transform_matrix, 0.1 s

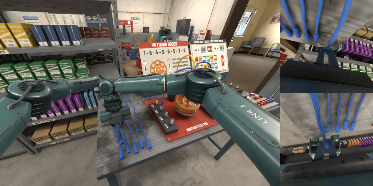R 348 61 974, -45 -15 -88, 34 -94 -2, 14. L 753 230 936, 62 21 -76, -32 95 0, 14. Base. Camera 118 -4 1342, 83 -4 -55, -5 -100 0
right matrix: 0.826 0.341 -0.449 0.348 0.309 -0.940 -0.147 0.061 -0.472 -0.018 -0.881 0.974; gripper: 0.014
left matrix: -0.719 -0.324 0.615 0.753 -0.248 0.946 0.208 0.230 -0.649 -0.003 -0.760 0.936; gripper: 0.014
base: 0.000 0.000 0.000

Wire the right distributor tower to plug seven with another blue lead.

right matrix: 0.820 0.403 -0.406 0.365 0.370 -0.915 -0.161 0.023 -0.437 -0.019 -0.899 1.009; gripper: 0.000
left matrix: -0.751 -0.381 0.539 0.735 -0.309 0.925 0.224 0.230 -0.584 0.002 -0.812 0.937; gripper: 0.000
